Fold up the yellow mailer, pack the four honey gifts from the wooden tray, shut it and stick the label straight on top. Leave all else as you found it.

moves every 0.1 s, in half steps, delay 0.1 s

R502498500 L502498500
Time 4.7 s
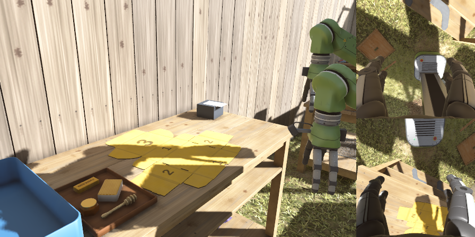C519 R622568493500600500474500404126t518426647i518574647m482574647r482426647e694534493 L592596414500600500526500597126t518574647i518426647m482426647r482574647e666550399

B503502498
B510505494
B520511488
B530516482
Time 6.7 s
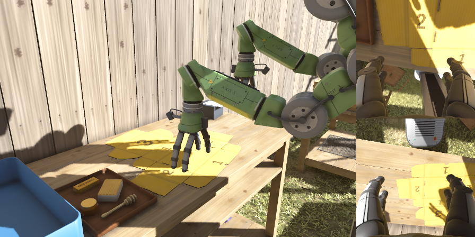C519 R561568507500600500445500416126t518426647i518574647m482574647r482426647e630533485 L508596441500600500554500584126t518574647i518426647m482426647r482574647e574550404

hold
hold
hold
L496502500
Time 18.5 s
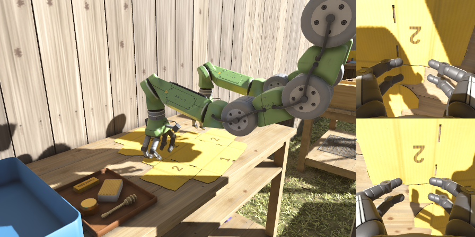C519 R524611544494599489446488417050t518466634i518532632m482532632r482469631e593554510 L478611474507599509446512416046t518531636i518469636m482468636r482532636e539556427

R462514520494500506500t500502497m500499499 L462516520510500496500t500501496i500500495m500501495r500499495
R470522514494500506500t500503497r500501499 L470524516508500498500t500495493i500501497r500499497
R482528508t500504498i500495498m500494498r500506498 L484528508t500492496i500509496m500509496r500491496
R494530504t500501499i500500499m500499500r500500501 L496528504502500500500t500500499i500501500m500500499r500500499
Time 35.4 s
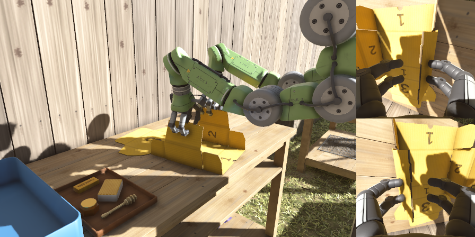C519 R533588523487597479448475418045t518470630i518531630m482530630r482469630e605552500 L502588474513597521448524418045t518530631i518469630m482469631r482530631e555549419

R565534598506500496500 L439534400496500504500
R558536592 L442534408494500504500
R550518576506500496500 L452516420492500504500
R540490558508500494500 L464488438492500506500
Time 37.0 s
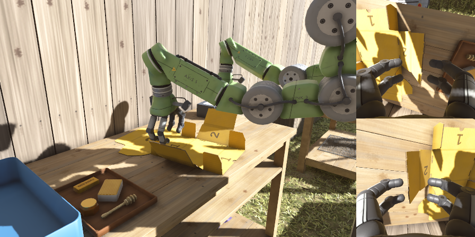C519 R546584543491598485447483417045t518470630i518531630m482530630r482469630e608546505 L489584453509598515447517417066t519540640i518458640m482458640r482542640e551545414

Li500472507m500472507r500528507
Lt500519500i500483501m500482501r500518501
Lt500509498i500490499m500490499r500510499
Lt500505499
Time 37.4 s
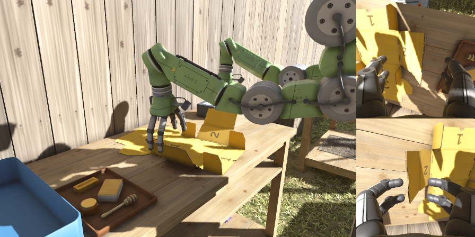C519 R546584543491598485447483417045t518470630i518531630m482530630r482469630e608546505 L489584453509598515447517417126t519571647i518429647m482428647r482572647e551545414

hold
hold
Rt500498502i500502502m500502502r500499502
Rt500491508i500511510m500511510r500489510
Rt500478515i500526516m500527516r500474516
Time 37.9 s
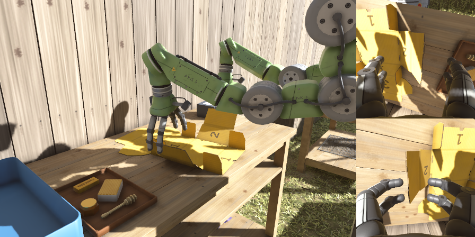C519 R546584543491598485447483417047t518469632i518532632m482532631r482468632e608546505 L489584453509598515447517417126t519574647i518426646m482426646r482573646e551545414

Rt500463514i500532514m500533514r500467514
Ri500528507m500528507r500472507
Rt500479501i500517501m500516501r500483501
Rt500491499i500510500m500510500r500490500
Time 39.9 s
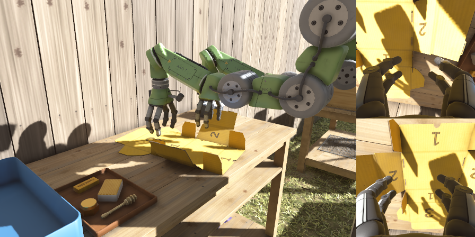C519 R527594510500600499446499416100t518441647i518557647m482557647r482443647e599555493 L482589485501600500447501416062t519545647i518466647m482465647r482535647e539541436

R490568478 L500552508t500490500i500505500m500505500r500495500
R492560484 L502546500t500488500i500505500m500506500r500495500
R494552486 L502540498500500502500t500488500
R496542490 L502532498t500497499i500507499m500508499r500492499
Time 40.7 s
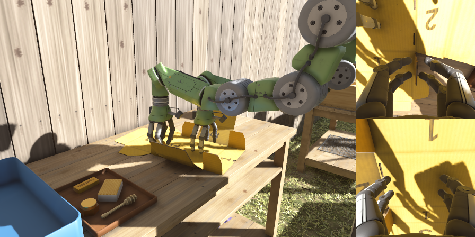C519 R523614504500600500446500416103t518440647i518559647m482559647r482441647e599563491 L481604487500600500446500416022t519523645i518484644m482485644r482515644e539547436

hold
hold
Lt500499500i500501500m500510499r500490499
Lm500514496r500486496
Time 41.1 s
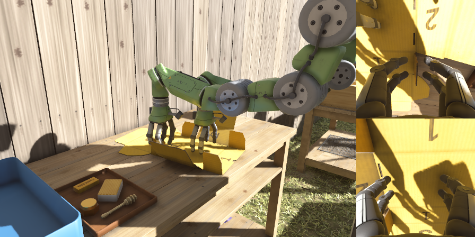C519 R523614505500600500446500416103t518440647i518559647m482559647r482441647e599563491 L481605487500600500446500416032t519524647i518476646m482477646r482523647e539548436

Lm500514496r500486496
Lt500499500m500513496r500487496
Lm500511497r500489497
Lm500510497r500489497
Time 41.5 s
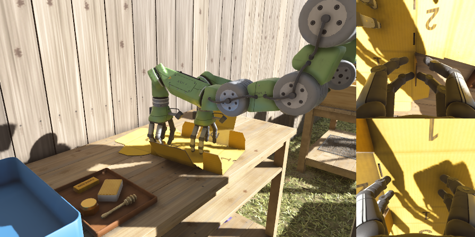C519 R523614505500600500446500416103t518440647i518559647m482559647r482441647e599563491 L481605487500600500446500416029t519523647i518477646m482492643r482508643e539548436

Lm500511495r500488495
Lm500512495
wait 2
R502512500
R502524500 L502500498
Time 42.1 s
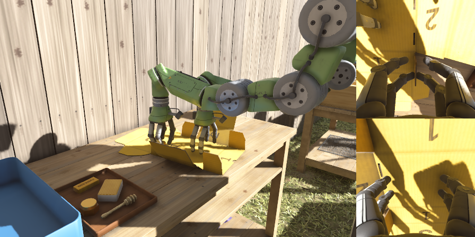C519 R523615505500600500446500416103t518440647i518559647m482559647r482441647e599563491 L481604487500600500446500416029t519523647i518477646m482493643r482507643e539547436

R502524498
R502520498
L506496496
R504520500m500501500 L512494494
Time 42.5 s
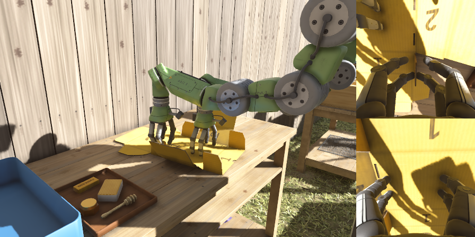C519 R523617504499600500446499416102t518440647i518559646m482559647r482439646e599564491 L482604486500600500446500416029t519523647i518477646m482493643r482507643e540548436

L518490492
R504520500500500498500t500501500r500502501 L522488488
Rr500503501 L530490484
Ri500502500m500502500 L536492480
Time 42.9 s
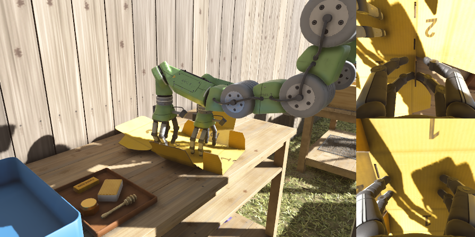C519 R523617504499600500446499416103t518440646i518559646m482559647r482439646e599564491 L486602484500600500447500415029t519523647i518477646m482493643r482507643e543549433

L540496478
L542500476
Rr500504502 L542508476
Rt500502501 L540514478
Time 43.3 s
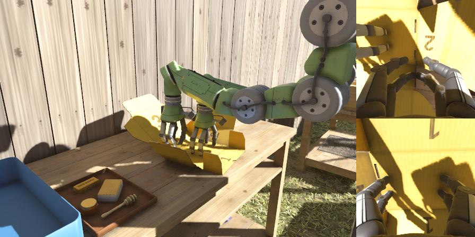C519 R523617504499600500446499416103t518440646i518559646m482559647r482439646e599564491 L494602480500600500447500415029t519523647i518477646m482493643r482507643e550552428

Rm500502500 L536518478
Ri500503501 L534524480
Rt501502500r500505501 L528526482
Rm500502500 L522526486
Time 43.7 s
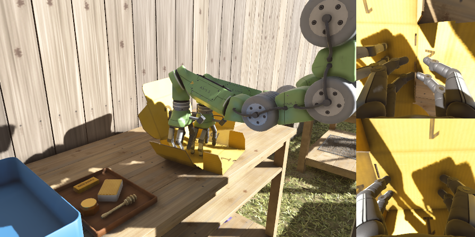C519 R523617505499600500446500416103t518440647i518559647m482560647r482439647e598564491 L501606476500600500447500415029t519523647i518477646m482493643r482507643e556555423

Ri500503500 L516522490
Rm500499500 L512516494
Rt500501500r500505502 L506510496
hold
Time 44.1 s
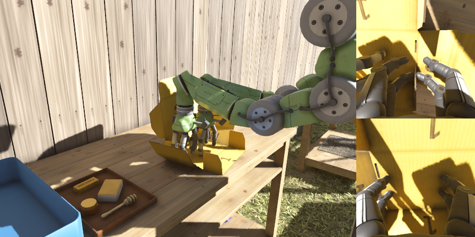C519 R523617505499600500447500415103t519441647i518559647m482560647r482440646e598564491 L503609475500600500446500416029t519523647i518477646m482493643r482507643e558556422

L502504498
Rt499501500r500506502 L502504498
R506518500t499502500i500499500m500497500r500506501
R510498502t500508500i500492500m500492500r500510500 L502506498
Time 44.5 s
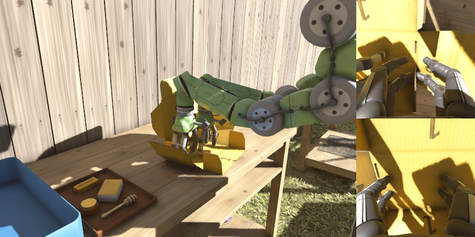C519 R523617505499600500447500415101t518442647i518559647m482559647r482440646e598564491 L503609474500600500447500416029t519523647i518477646m482493643r482507643e558556422

R516474502t500511500i500488500m500488500r500512500 L504508496
R518444504i500488500m500488500r500512500 L506508496
R524422504502500504500t500506500i500488500m500488500r500512500 L508508496
R540420504508500512500t500503500i500488500m500488500r500512500
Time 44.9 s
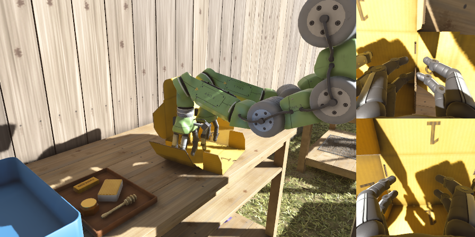C519 R526607506499600500446500416078t518453647i518547646m482546647r482453647e601562491 L503610474500600500447500415029t519523647i518477646m482493643r482507643e559557421

R556430502512500520500t500504500i500488500m500488500r500512500
R564450500518500528500t500506500i500488500m500488500r500512500
R566468500520500530500t500508500i500488500m500488500r500512500
R566480498522500532500t500510500i500488500m500488500r500512500
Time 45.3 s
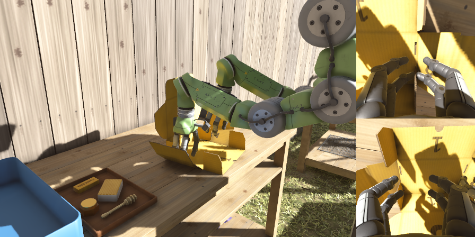C519 R538596506480597512447499416057t518459647i518533647m482533647r482468647e620565487 L504611474500600500446500416029t519523647i518477646m482493643r482507643e559557421

R564486496522500532500t500512500i500490500m500494500r500506500
R564488498522500532500t500512500i500495500m500495500r500505500
R562490498520500534500t500512500i500497500m500496500r500504500
R562494498520500534500t500509498i500485496m500484496r500516496
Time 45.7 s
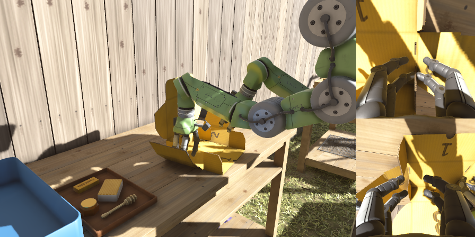C519 R550593506458587526447500415034t518473647i518524647m482525647r482475647e646570483 L504611474500600500446500416029t519523647i518477646m482493643r482507643e559557421

R560502498520500532500t500501500i500499500m500498500r500502500
R550524500518500528500t500504499i500496499m500496499r500504499
R536548502516500524500t500500501i500506502m500506502r500494502
R520560502
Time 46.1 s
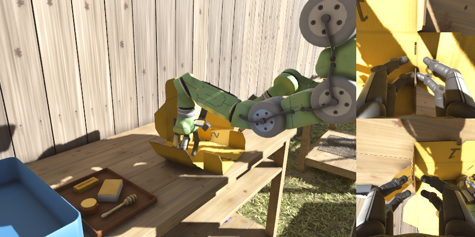C519 R560597507442573536447500415024t518478646i518519646m482519646r482481646e672567485 L504611474500600500447500416029t519523647i518477646m482493643r482507643e559557421

R506558502504500506500
R496548502
R496536500
R498520500
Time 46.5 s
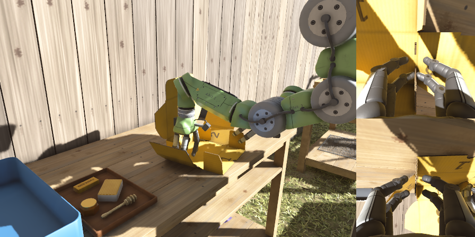C519 R560607507440571538447500415028t518477647i518522647m482522647r482478647e675567486 L504611474500600500447500416029t519523647i518477646m482493643r482507643e559557421

hold
hold
hold
R500500494t500505500i500495500m500495500r500505500
R500500492
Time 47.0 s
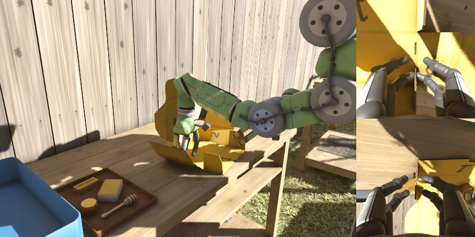C519 R560608507440571538447500415027t518478647i518521647m482522647r482478647e674567486 L504611474500600500447500416029t519523647i518477646m482493643r482507643e559557421

R500500494t500505500i500494500m500494500r500506500
R500498496t500505500i500494500m500494500r500506500
Rt500505500i500495500m500494500r500505500
Rt500505500i500494500m500494500r500506500
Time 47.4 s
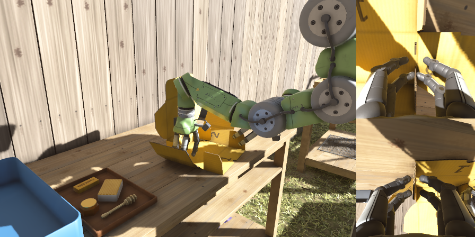C519 R560608506440571538447500415013t518485647i518514647m482515647r482485647e674567487 L504611474500600500447500416029t519523647i518477646m482493643r482507643e559557421

R500500500t500505500i500494500m500494500r500506500
Rt500505500i500494500m500494500r500506500
Rt500505500i500494500m500494500r500506500
R500500498498500498500t500505500i500495500m500494500r500506500
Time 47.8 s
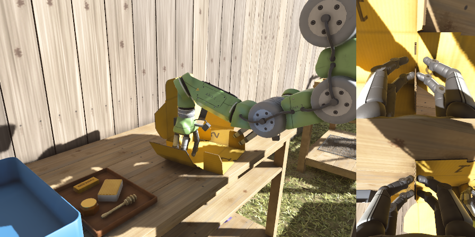C519 R560608507440571538447500415001t518491647i518509647m482508647r482491647e674567487 L504611474500600500447500416029t519523647i518477646m482493643r482507643e559557421

R496496502494500492500t500503500i500498499m500498499r500502499
R492492506490500484500t500509495i500484492m500485492r500516492
R486488510484500474500t500519489i500471482m500471482r500529482
R480484510480500466500t500525483i500463473m500463474r500537474
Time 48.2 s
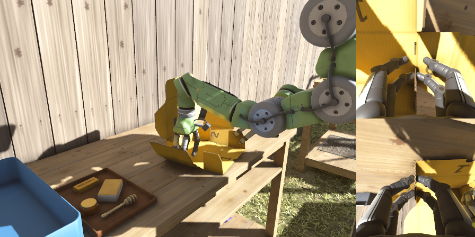C519 R559607508448579533446500416000t518493646i518507647m482506646r482493646e667569483 L504611474500600500447500416029t519523647i518477646m482493643r482507643e559557421

R476482512476500460500t500524484i500464474m500464475r500536475
R474484514474500458500t500524485i500465475r500535476
R472486516474500458500m500465476
R472490516474500458500
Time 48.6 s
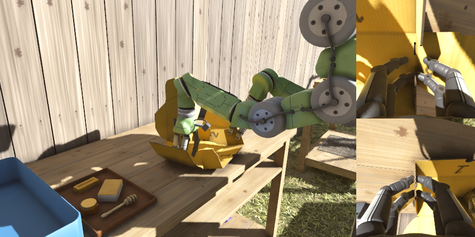C519 R554605510472595517447500415000t518493646i518506646m482506646r482494646e642572482 L504611474500600500447500416029t519523647i518477646m482493643r482507643e559557421

R472492516472500456500
R470496516472500456500
R470500516474502458500
R474502514476502460500
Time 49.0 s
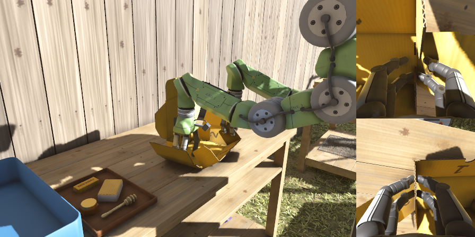C519 R549603513501600498447499415000t518493646i518506646m482506646r482494646e617563490 L504611474500600500447500415029t519523647i518477646m482493643r482507643e559557421

R486502508484502474500
R496502502e476466510
Re496482502
R502502498500500498500e500486500 Le498502502
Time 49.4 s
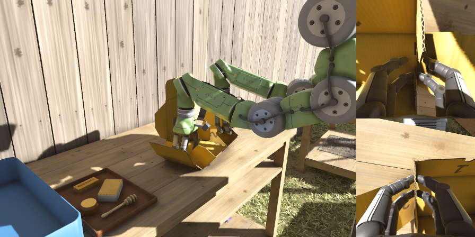C519 R547603514512599491446499416000t518493646i518506646m482506646r482494646e610558493 L504611474500600500447500415029t519523647i518477646m482493643r482507643e559557421

hold
hold
hold
Rt500510494i500481489r500534477
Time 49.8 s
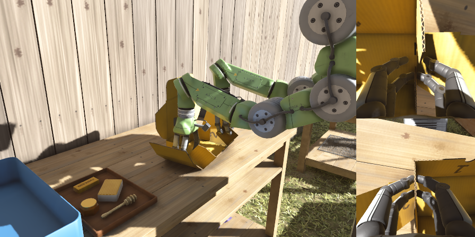C519 R547603514513599491447499415000t518493646i518506646m482506646r482494646e610556493 L504611474500600500447500416029t519523647i518477646m482493643r482507643e559557421

Rt500490498i500506499
Rt500492497
Rt500491497i500507499
Rt500489500i500509500
Rt500494502i500511502
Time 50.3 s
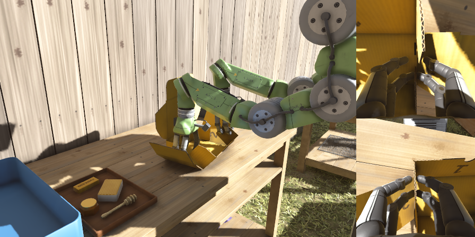C519 R547603514513599491447499415011t518484643i518512645m482506646r482494646e610556493 L504611474500600500447500416029t519523647i518477646m482493643r482507643e559557421

Rt500498503
hold
hold
hold
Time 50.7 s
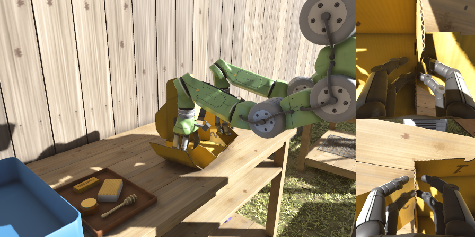C519 R547603514513599491447499415025t518480646i518521647m482506646r482494646e610556493 L504611474500600500447500416029t519523647i518477646m482493643r482507643e559557421

hold
R502506500506500506500
R502510500510500514500e528522488
R500514500510500518500e536526486
R498516500510500518500
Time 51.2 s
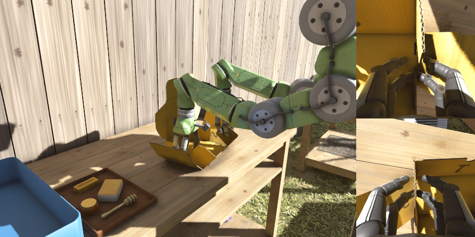C519 R547604514506600496447500415025t518480646i518521647m482506646r482494646e614559491 L504611474500600500446500416029t519523647i518477646m482493643r482507643e559558421

R494520504
R488526508
R486532512500500500500
R488534510
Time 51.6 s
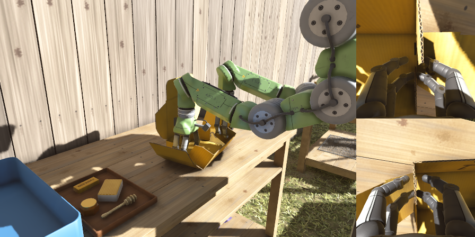C519 R544606516500600499447499415025t518480646i518521647m482506646r482494645e615562491 L504611474500600500447500416029t519523647i518477646m482493643r482507643e559558421

R492532506
R498528504
R502524502
R504520500
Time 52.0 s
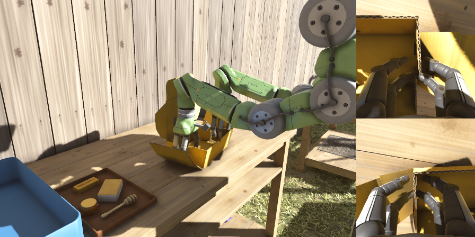C519 R542610518499600500447499415025t518480646i518521647m482506646r482494645e613563492 L504611474500600500446500416029t519523647i518477646m482493643r482507643e559558421

hold
R504512498
hold
R506510498
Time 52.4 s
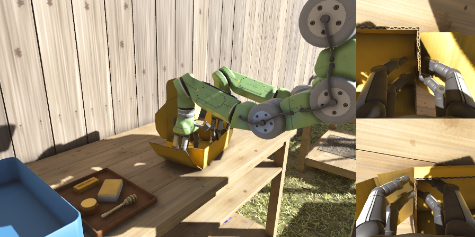C519 R541611518499600499447499415025t518480646i518521647m482506646r482494645e613563492 L504611474500600500446500416029t519523647i518477646m482493643r482507643e559558421

Lt500491500i500507501
Lt500485499i500513496
Lt500485499i500514496
Lt500489498i500514495
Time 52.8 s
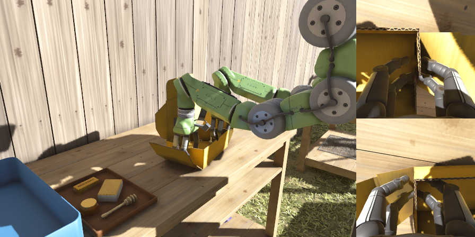C519 R541611518499600500447499415025t518480646i518521647m482506646r482494645e613563492 L504611474500600500446500416011t519512646i518486645m482493643r482507643e559558421

Li500511496
Lt500495498i500511496
Lt500492497i500512495
hold
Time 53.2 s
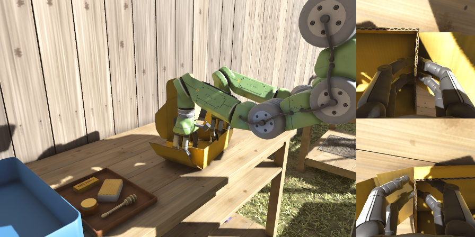C519 R541611518499600500447499415025t518480646i518521647m482506646r482494645e613563492 L504611474500600500446500416000t519508646i518493643m482493643r482507643e559558421

hold
Lt500496498
Lt500494497
Lt500491496
Lt500487494
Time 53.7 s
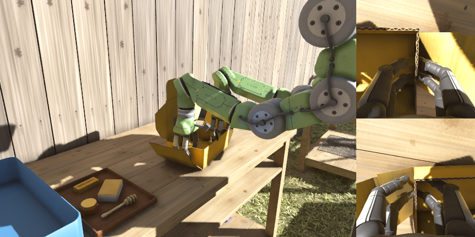C519 R541611518499600500447499415025t518480646i518521647m482506646r482494645e613563492 L504611474500600500446500416000t519508646i518494643m482493643r482507643e559558421

R506508498i500500501m500472483r500527484 Lt500485492
R504504498i500500501m500490496r500510496 Lt499484492
R502500500500500500500i500501500m500501500r500499500
Rt500498500m500501500r500499500
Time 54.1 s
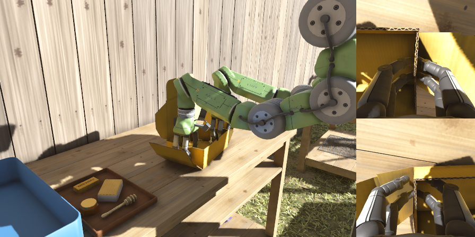C519 R541611518499600499447499415025t518480646i518522648m482507646r482493646e613563492 L504611474500600500446500416000t518505645i518492643m482493643r482507643e559558421

Rt500497500i500502499m500501500r500499500
Rt500496500i500503500m500501500r500499500
Rt500498500m500502500r500498500
Rt500501500i500500499m500502499
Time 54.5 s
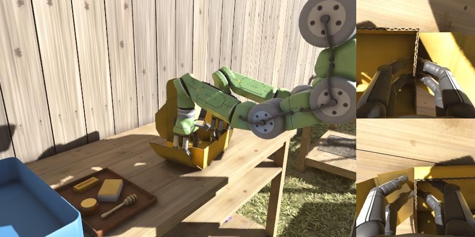C519 R541612518499600499447499415031t518477646i518524647m482509646r482491646e613563492 L504611474500600500446500416000t518505645i518491643m482493643r482507643e559558421

R500494500t500503500i500498500
R500472500m500505500r500495500
R502444504t500501501i500498500m500510501r500490500
R506420514498500502500m500510501r500490500
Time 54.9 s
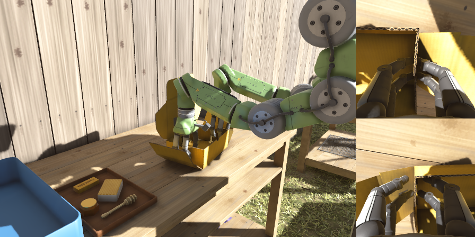C519 R541606518499600500447499415027t518479646i518522647m482514646r482486646e612561492 L504611474500600500446500416000t518505645i518491643m482493643r482507643e559558421

R508414530494500502500
R512424564490500506500
R518446596484500508500
R523460614482500510500 L500504500
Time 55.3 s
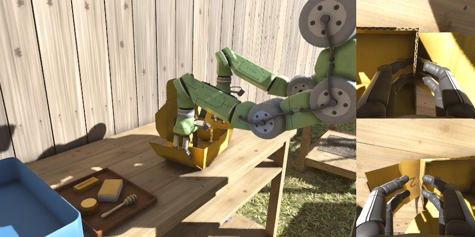C519 R544591530495600492447491416026t518479647i518522647m482521647r482479646e610553498 L504611474500600500446500416000t518505645i518491643m482493643r482507643e559558421

R525468618482500510500 L500508500
R533482610478500514500e494458568 L502510500e498504500
R537500598474500516500e502476538 L502514500e500502500
R532528568476500516500 L500516498
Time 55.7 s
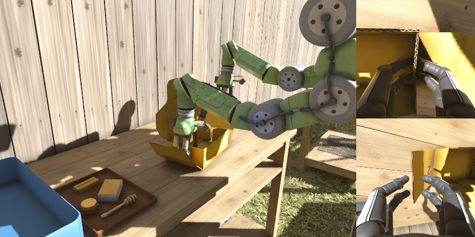C519 R550587553485596476449472419026t518479647i518522647m482521647r482479646e609545512 L504611474500600500446500416000t518505645i518491643m482493643r482507643e559558421

R522552542478500514500 L500516498
R510556518484500510500 L500516498
R502548502492500506500
R498528496498500502500
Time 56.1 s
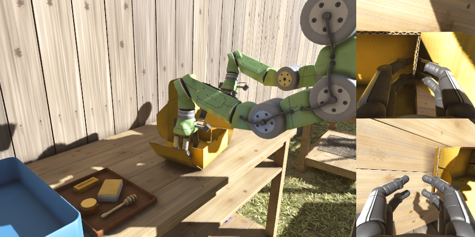C519 R553597558478591464452458423026t518479647i518522647m482521647r482479646e610550518 L504612474500600500446500416000t517504645i518491643m482493643r482507643e559558421

hold
hold
R500498496500500500500
hold
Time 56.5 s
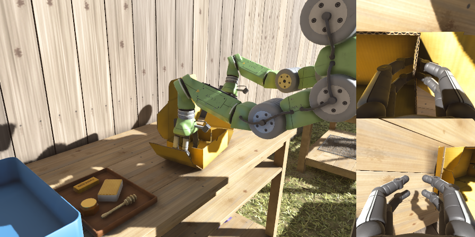C519 R553598558478590464452457423026t518479647i518522647m482521647r482479646e610550518 L504612474500600500446500416000t517504645i518491643m482493643r482507643e559558421

R498498496
R488490482
R478478466
R470466452
R468462446
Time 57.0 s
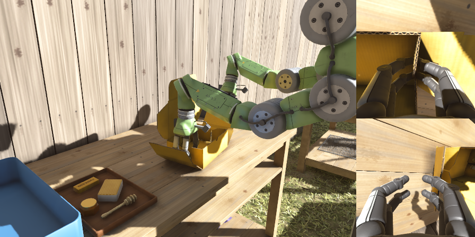C519 R550596554478591464452457423026t518479647i518522647m482521647r482479646e609550515 L504612474500600500446500416000t517504645i518491643m482493643r482507643e559558421

R464460442
R462464440
R462472440
R462480438
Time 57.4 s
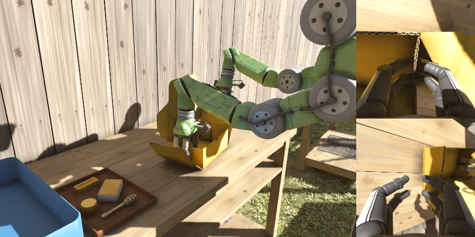C519 R542588542478591464452458423026t518479647i518521646m482521647r482479646e608550510 L504612474500600500446500416000t517504645i518491643m482493643r482507643e559558421

R460488436
R462496438
R476508460
R492518486
